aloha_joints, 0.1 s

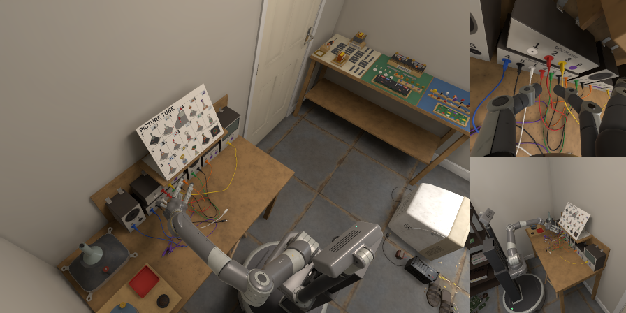R joints -85 60 -85 92 17 49 76, 706 242 164, 67 -37 -65, 1 -87 50, 22, tips 0 -23 175, 30 124 158, 0 22 178, -30 125 157. Torso joints 532. Camera 117 593 1460, 33 -49 -81, -77 -63 7
[-1.491, 1.041, -1.479, 1.599, 0.304, 0.847, 1.334, 0.14, 0.000, -0.023, 0.175, 0.030, 0.124, 0.158, 0.000, 0.022, 0.178, -0.030, 0.125, 0.157, 0.532]

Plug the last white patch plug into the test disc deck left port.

[-1.496, 1.042, -1.483, 1.597, 0.298, 0.858, 1.335, 0.15, 0.000, -0.023, 0.175, 0.030, 0.126, 0.157, 0.000, 0.021, 0.178, -0.030, 0.125, 0.156, 0.532]
